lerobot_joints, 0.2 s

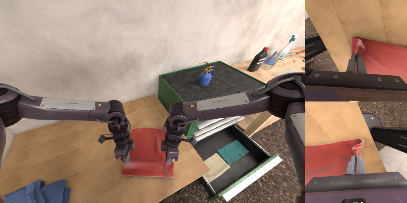R joints 99 25 -123 106 -58 18 82, 356 -75 877, -30 9 -95, -95 3 30, 3. L joints 97 34 -121 107 -63 16 70, 362 122 876, -31 -9 -95, 95 -3 -31, 4. Torso joints 761. Base. Head 0 43. Camera 139 0 1477, 73 0 -69, 0 -100 0
{"right_j1.pos": 99.0, "right_j2.pos": 24.7, "right_j3.pos": -122.7, "right_j4.pos": 106.4, "right_j5.pos": -58.0, "right_j6.pos": 17.8, "right_j7.pos": 82.1, "right_grip.pos": 3, "left_j1.pos": 96.5, "left_j2.pos": 33.5, "left_j3.pos": -120.5, "left_j4.pos": 106.7, "left_j5.pos": -63.3, "left_j6.pos": 16.3, "left_j7.pos": 70.0, "left_grip.pos": 4, "t1.pos": 761.4, "forward.pos": 0.0, "left.pos": 0.0, "turn_left.pos": 0.0, "pan.pos": 0.0, "tilt.pos": 43.1}

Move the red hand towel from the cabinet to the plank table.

{"right_j1.pos": 96.1, "right_j2.pos": 20.9, "right_j3.pos": -124.2, "right_j4.pos": 96.0, "right_j5.pos": -58.8, "right_j6.pos": 25.3, "right_j7.pos": 76.5, "right_grip.pos": 2, "left_j1.pos": 94.0, "left_j2.pos": 28.1, "left_j3.pos": -121.8, "left_j4.pos": 95.5, "left_j5.pos": -64.7, "left_j6.pos": 23.7, "left_j7.pos": 64.9, "left_grip.pos": 0, "t1.pos": 763.0, "forward.pos": 0.0, "left.pos": 0.0, "turn_left.pos": 0.0, "pan.pos": 0.0, "tilt.pos": 43.1}
